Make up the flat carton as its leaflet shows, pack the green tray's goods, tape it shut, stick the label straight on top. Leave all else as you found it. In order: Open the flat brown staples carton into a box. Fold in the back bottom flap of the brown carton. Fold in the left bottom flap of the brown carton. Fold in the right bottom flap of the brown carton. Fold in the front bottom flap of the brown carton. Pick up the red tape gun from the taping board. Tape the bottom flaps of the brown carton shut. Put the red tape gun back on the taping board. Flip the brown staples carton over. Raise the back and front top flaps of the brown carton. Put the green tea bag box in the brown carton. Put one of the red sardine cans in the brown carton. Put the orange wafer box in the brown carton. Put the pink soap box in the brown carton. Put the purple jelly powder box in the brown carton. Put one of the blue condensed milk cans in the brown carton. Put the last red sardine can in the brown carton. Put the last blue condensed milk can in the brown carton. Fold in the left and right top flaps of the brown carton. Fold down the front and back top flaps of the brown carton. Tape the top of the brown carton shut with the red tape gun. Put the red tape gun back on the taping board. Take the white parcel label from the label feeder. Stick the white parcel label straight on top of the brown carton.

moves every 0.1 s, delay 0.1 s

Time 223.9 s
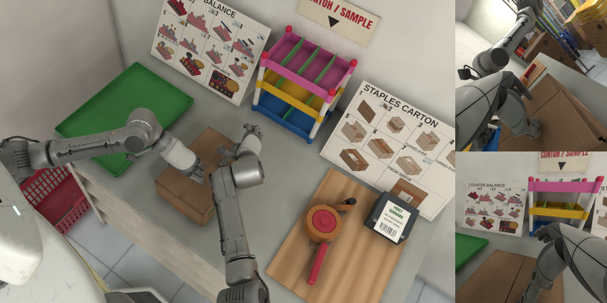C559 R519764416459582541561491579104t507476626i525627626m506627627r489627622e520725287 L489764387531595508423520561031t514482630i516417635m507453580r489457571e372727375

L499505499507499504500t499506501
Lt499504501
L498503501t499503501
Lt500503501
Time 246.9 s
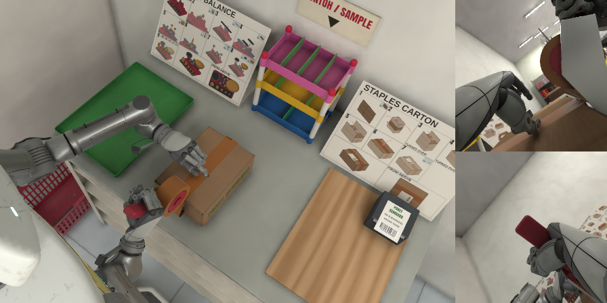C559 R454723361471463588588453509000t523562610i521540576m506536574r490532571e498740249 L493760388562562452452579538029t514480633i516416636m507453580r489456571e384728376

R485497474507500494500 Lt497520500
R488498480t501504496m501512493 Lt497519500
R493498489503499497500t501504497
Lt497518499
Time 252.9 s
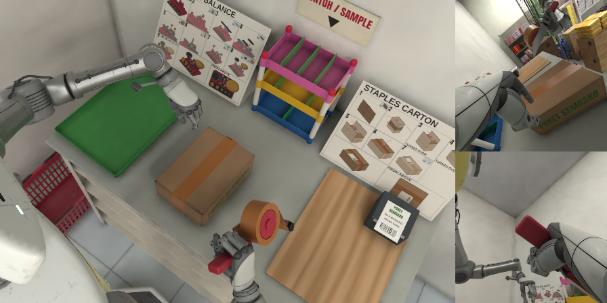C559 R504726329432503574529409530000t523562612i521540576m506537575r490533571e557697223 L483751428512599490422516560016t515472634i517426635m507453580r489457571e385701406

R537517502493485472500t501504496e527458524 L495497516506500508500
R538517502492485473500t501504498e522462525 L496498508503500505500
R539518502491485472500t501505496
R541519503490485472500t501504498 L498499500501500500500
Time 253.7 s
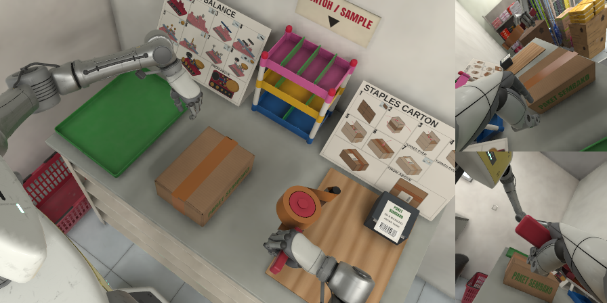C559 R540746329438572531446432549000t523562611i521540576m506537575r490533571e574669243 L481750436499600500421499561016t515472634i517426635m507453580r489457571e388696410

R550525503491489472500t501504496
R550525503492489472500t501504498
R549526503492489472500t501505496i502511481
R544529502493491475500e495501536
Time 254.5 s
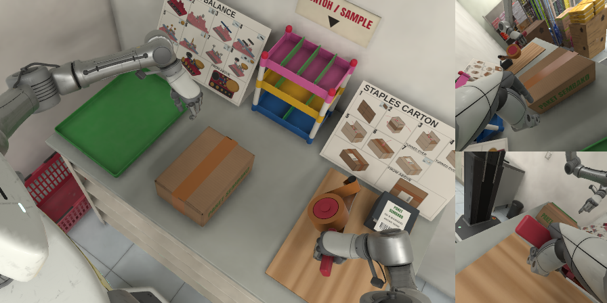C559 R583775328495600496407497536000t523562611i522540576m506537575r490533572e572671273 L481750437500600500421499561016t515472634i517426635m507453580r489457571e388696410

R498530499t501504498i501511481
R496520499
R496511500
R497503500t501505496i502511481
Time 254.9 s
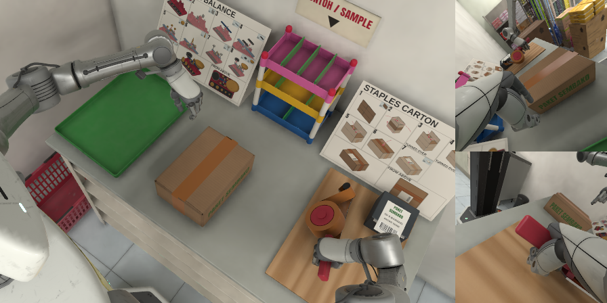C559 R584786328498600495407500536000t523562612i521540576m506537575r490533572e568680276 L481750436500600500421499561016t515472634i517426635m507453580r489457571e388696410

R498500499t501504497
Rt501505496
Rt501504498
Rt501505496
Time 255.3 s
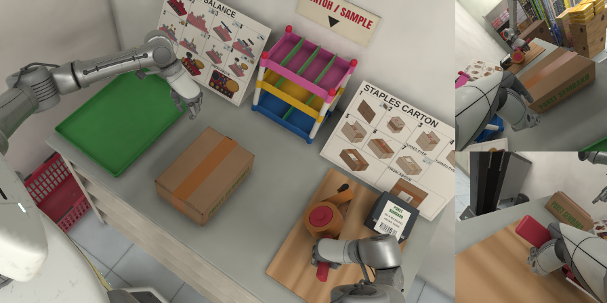C559 R584788328499600495407501536000t523562611i521540576m506537575r490533572e567681276 L481750436500600500421499561016t515472634i517426635m507453580r489457571e388696410

Rt501504498
Rt501505496
Rt501504498 L498499499
hold
Rt501504499
Rt501505496r501512482
Rt501504497
Rt500502498i502508496m500504497r499507492
Rt499497505i501503510m500503502r499506494
Rt494474520i502512539m500508525r499502506
Rt490452524i503543557m500531549r499519541
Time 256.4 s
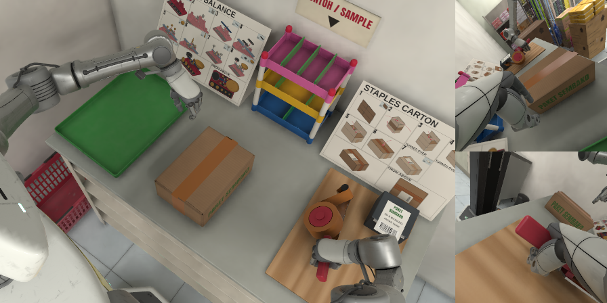C559 R584788328499600495407500536000t522562613i522542580m505537577r489535574e567681276 L481750436500600500421499561016t515472634i517426635m507453580r489457571e388696410

Rt489440513i506566545m501559552r499550556
Rt492450501i503558516m501564532r498572543
Ri500529498m501536509r500553515
Ri498510497m500518500r501525500 L499499500
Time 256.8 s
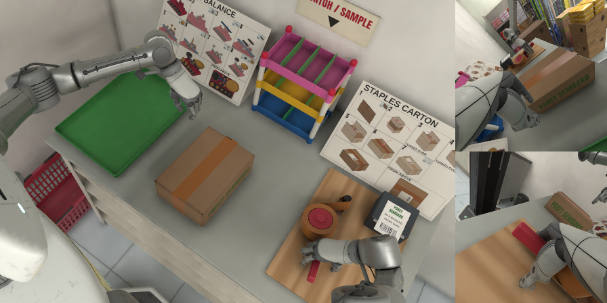C559 R584788328499600496407500536082t510500635i527604637m506592635r488582632e567681276 L481750436500600500421499561016t515472634i517426635m507453580r489457571e388696410

Ri499505499m500509500r501513498
Ri499502500r501508499
Rt500501500m500503500
R499495499r500501500
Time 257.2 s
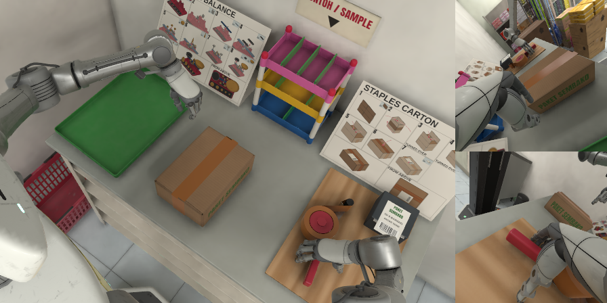C559 R584788328499600497407500536104t508488632i525615634m506612636r489612631e567681275 L481750437500600500421499561016t515472634i517426635m507453580r489457571e388696410

R498489499
R498480499
R499473499i500501500
R500466499t500501501
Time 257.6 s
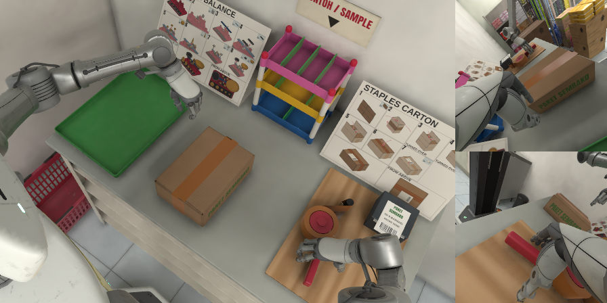C559 R584782328499600497407501536104t509489632i525612635m506612636r489613631e571673273 L481750437500600500421499561016t515472634i517426635m507453580r489457571e388696410

R500462500500502501500
R502463499502506505500e508477491
R505467499505510509500i500499500
R509475499509516514500
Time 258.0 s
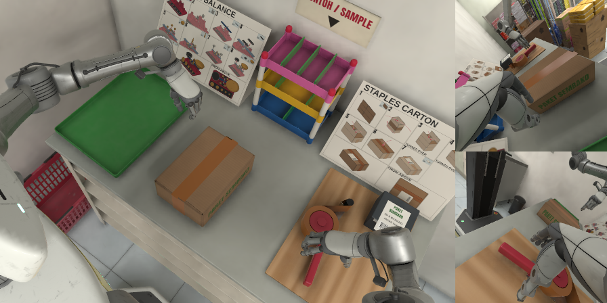C559 R585767328495600499409496541104t509490633i525613635m506613636r489613631e575662266 L480750437500600500421499561016t515472634i517426635m507453580r489457571e388696410

R513482498512523519500
R516488497515528522500
R517492497517532523500
R516494497517535523500
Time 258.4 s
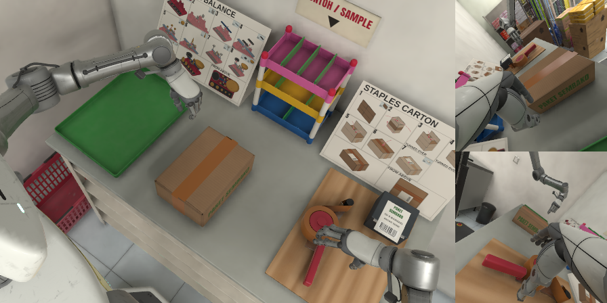C559 R589760329475595519428468562104t509490633i525612635m506613636r489613631e575668257 L481750437500600500421499561016t515472634i517426635m507453580r489457571e388696410

R515494497517537523500
R514495497517538523500
R514496497516538522500e487523463
R513496498514538520500
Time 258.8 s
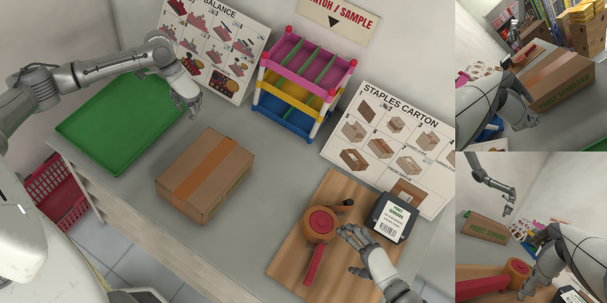C559 R595756330467575558482435574104t509490633i525612635m506613636r489613631e570680240 L481750437500600500421499561016t515472634i517426635m507453580r489457571e388696410

R513496500512538519500
R512498501509535517500
R512499501507532514500e484518475
R512500501504529511500e486516483
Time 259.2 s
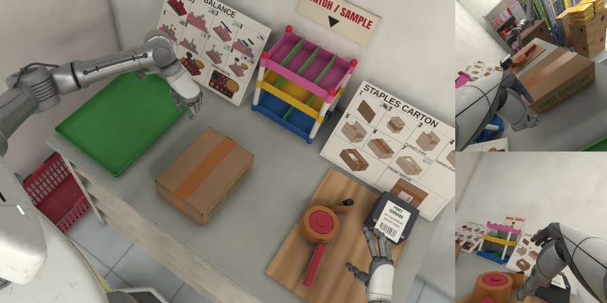C559 R603754331486555583537425555104t509490633i525612635m506613636r489613631e564687225 L481750436500600500421499561016t515472634i517426635m507453580r489457571e388696410

R513502502500525508500
R514505503497520505500
R515507504494516501500
R516507504491511497500
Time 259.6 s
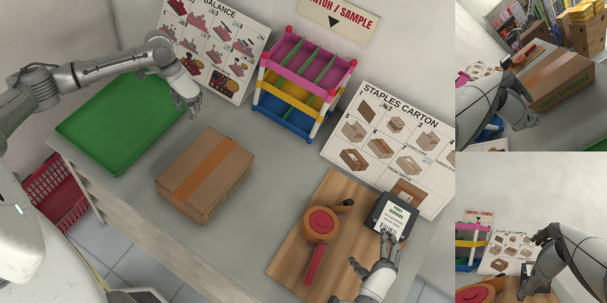C559 R610754332510552585563431535104t509490633i525612635m506613636r489613631e559692219 L481750437500600500421499561016t515472634i517426635m507453580r489457571e388696410

R515506504488507494500
R516505505485504491500
R516505505482502489500
R515505505481499489500
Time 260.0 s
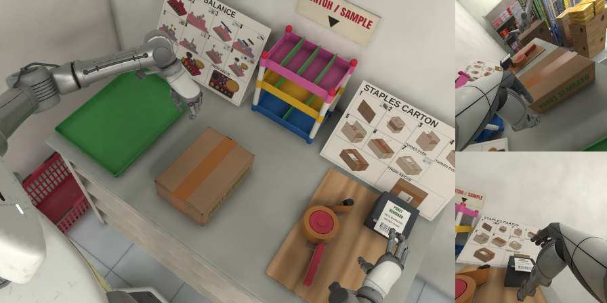C559 R619758334526566571561432541104t509490633i525612635m506613636r489613631e562690224 L481750437500600500421499561016t515472634i517426635m507453580r489457571e388696410

R513503504480497489500
R510501503482495490500
R507500502484494492500
R503500501490496496500
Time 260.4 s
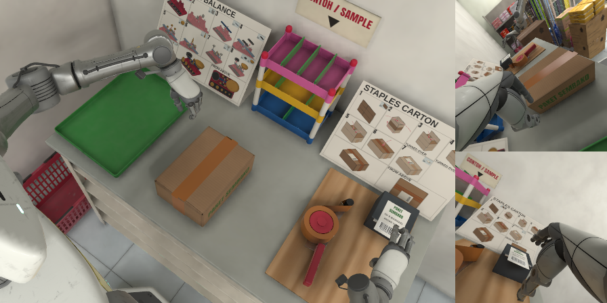C559 R624761335533577555550437559104t509490633i525612635m506613636r489613631e567683229 L481750437500600500421499561016t515472634i517426635m507453580r489457571e388696410

hold
R499499500499500500500
hold
hold
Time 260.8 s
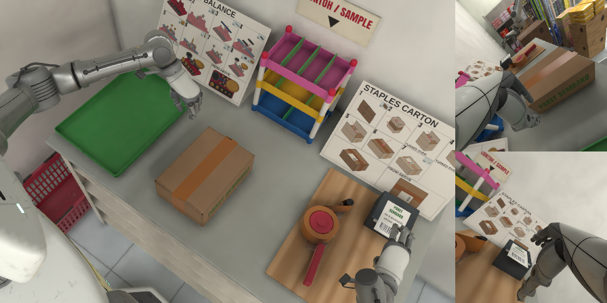C559 R625761335533581549546441566104t509490633i525612635m506613636r489613631e569679231 L481750437500600500421499561016t515472634i517426635m507453580r489457571e388696410

R498499499
Ri499500500m500497500
Ri497500500m499475497r499486501
Ri494500500m499452481r499458493
Ri493500500m500444456r500435464
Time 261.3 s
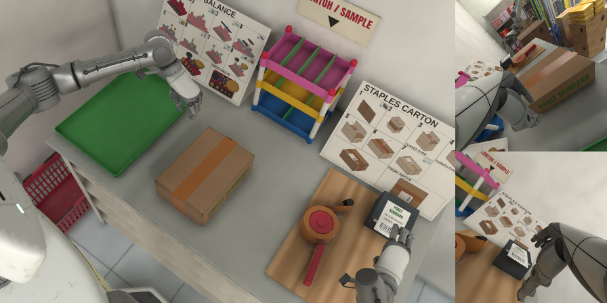C559 R625761335533581548546441566097t509490633i523612635m506595634r488603632e569679232 L481750437500600500421499561016t515472634i517426635m507453580r489457571e388696410

Rm501463452r501450445
Rm501485468r502477455
Rr501496479
Rm500500496r501499493
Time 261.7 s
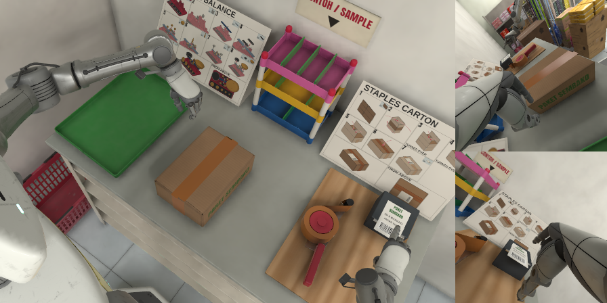C559 R625761335533581548546441566073t509490633i517611635m506547583r489543578e569679232 L481750437500600500421499561016t515472634i517426635m507453580r489457571e388696410

Rt500503500i499499500r500500495
R499500500500500499500t501506501i500496501r500501496
R499501500501500499500t501509500i500493500
R499502501503500498500t502510500i500493499
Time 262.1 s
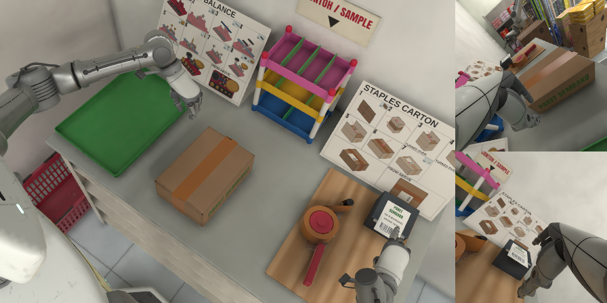C559 R625762335534580549546441566063t510497634i516605636m506547581r489544571e569680232 L481750437500600500421499561016t515472634i517426635m507453580r489457571e388696410

R500503501505500497500t502510500i500493499
R500505501506500496500t502510500i500493499
R499505501506500496500t502510500i500491500
R500506501506500496500t502510500i500490500
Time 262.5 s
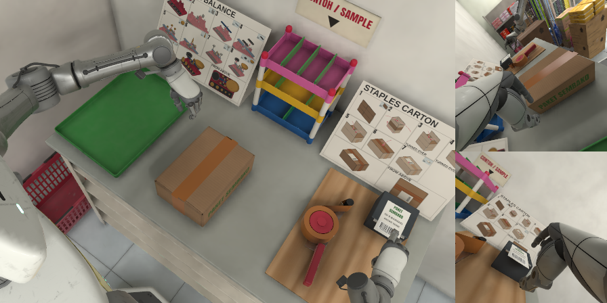C559 R626763336537576554543435562048t512508634i516596635m506547581r489544571e566686231 L481750437500600500421499561016t515472634i517426635m507453580r489457571e388696410

R499506502506500496500t502511500i500490500
R499505502506501495500t502510500i500489500
R499505501506501495500t502509500i500489500
R500505501506500496500t501507500i500489500
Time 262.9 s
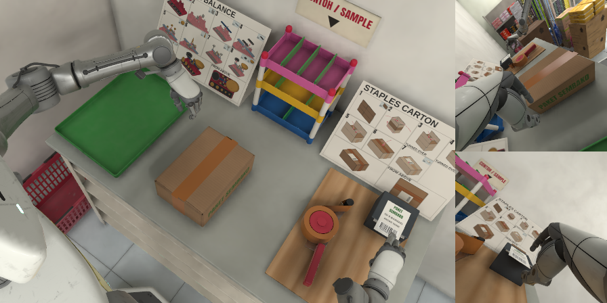C559 R626766337542569560539427556028t514521634i516582635m506547581r489544571e562694232 L481750437500600500421499561016t515472634i517426635m507453580r489457571e388696410

R500506501506500496500t501506500i500489500
R500506502506500496500t501507500i500496500
R499506502506500496500t501507500i500496500
R500504503505500497500t500502500i499496500
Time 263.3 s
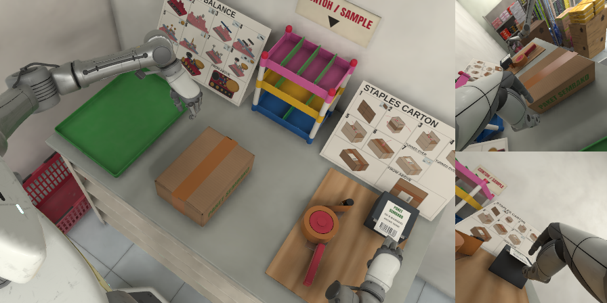C559 R627769338545561565534421550015t515529634i517572635m506547580r489544571e558701236 L481750437500600500421499561016t515472634i517426635m507453580r489457571e388696410

R501504503505501497500t500502500
R501503504504501497500t500504499i500494498m500500499
R501503505503500498500t500498500i500499500m501500500
R503502506502500498500t500500501
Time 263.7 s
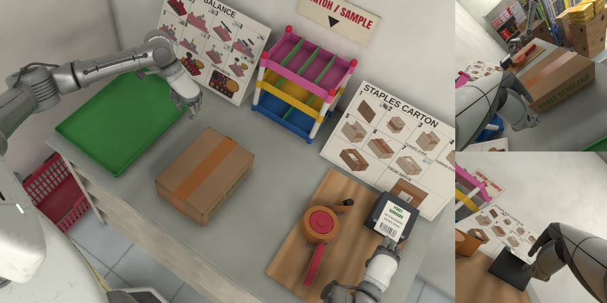C559 R628770339548555569531416545008t516533633i517567634m506547580r489544571e555705242 L481750437500600500421499561016t515472634i517426635m507453580r489457571e388696410

R503502506502500498500t500505499i501494499m500500499r500500499
R503501506502500499500t500499500i500501500m499500500
R503500507t500499500r500500501
R503500507501501499500i499504501r500500501
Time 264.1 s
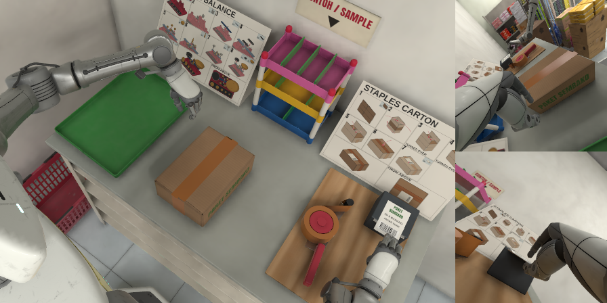C559 R630772343548552571529415543009t516532634i517567635m506547580r489544571e553708252 L481750437500600500421499561016t515472634i517426635m507453580r489457571e388696410

R504500507
R504500507t500501500
R503500506501500499500
R502500505
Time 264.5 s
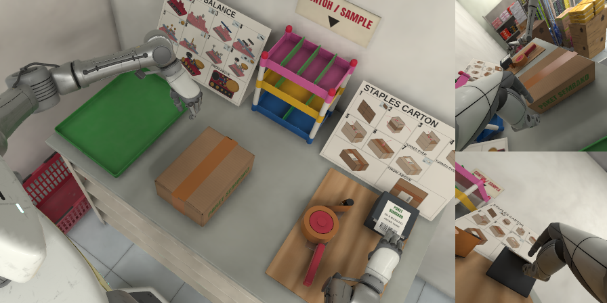C559 R632773346549551571529414542009t516532634i516568635m506547580r489544571e552710258 L481750437500600500421499561016t515472634i517426635m507453580r489457571e388696410

R501499504
hold
R499497500
R498497499
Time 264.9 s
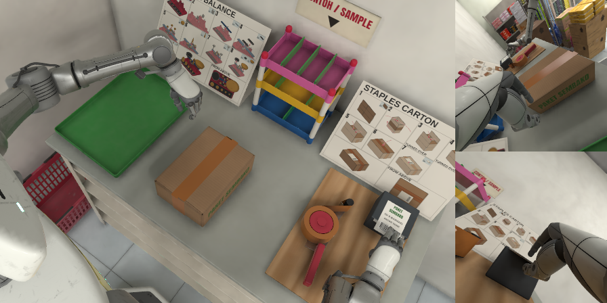C559 R633773347549550571528413541009t516533634i516568635m506547580r489544571e550711265 L481750437500600500421499561016t515472634i517426635m507453580r489457571e388696410

hold
hold
hold
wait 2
R497497497
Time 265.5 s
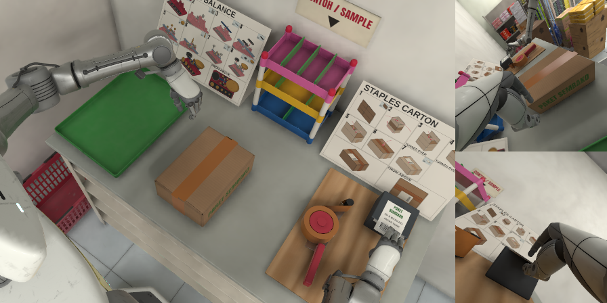C559 R633773347549550571528413541009t516533634i516568636m506547580r489544571e550711265 L481750437500600500421499561016t515472634i517426635m507453580r489457571e388696410

hold
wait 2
Ri500499500
Rt500503500i500496500
Rt501504500i501495500
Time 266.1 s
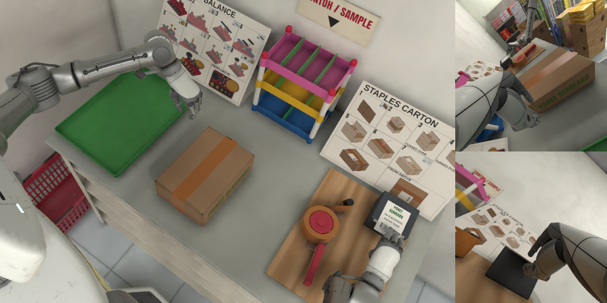C559 R633773347550550571528413541009t516533634i517568636m506547580r489544571e550711263 L481750437500600500421499561016t515472634i517426635m507453580r489457571e388696410

R498497499i501495500
Rt501503500i501495500
Rt500503500i500495500
Rt500503501i500495500
